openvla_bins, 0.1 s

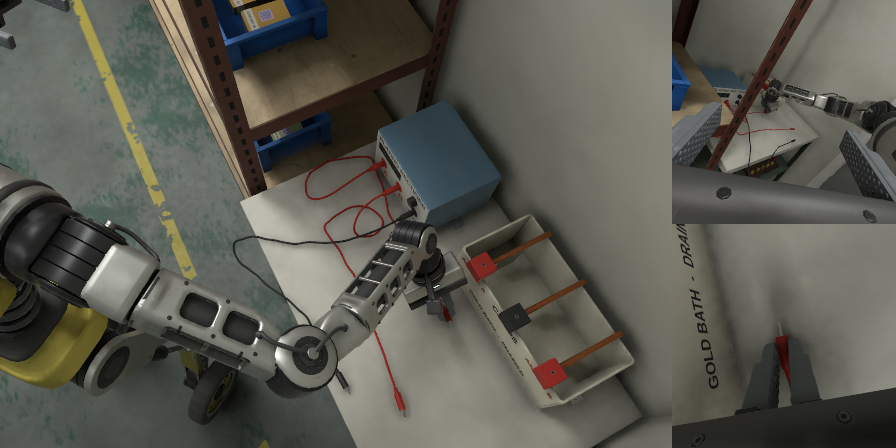R 205 164 1019, 37 66 65, -89 45 6, 11. L -457 -308 818, 92 37 -9, -34 70 -63, 110. Base. Camera 1027, -1 -38 -92

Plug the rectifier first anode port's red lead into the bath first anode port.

127 126 124 132 129 130 0 128 128 128 128 128 128 255 128 128 128
